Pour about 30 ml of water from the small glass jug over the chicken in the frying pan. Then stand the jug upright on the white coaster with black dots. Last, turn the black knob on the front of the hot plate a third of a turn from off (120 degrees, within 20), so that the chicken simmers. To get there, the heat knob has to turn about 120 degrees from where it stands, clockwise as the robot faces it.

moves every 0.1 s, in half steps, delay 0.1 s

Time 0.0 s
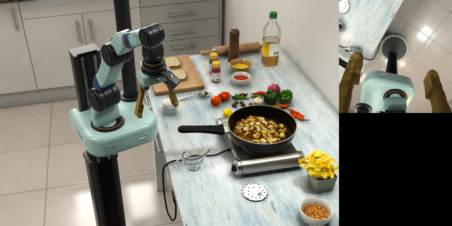C533 R482693543500600500411500454100e453661575

hold
R500494500e500494500
R500480500e500480500
R500466500e500466500
R500460500e500458500
R498464499e500460500
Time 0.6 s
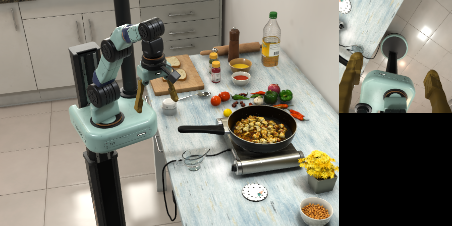C533 R482686544500600500411500454100e453655575

R498476499e500474500
hold
hold
hold
R500500500
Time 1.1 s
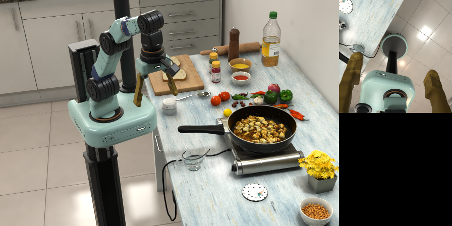C533 R482683543500600500411500454100e453651575

hold
R502504501500498500482
R504510500497496501500
R512524503495492502500
R519542507493488501500
R527562508488482501500
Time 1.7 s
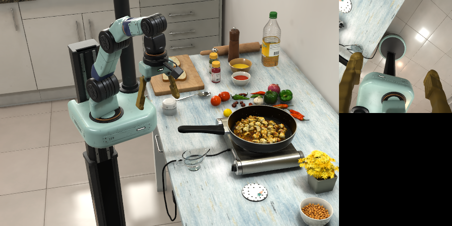C533 R484689544499600497414497449090e452650579

R534582511485474500500
R540596514482470496500
R539600516481470493500
R537598515481470489500
R535594514480470486500
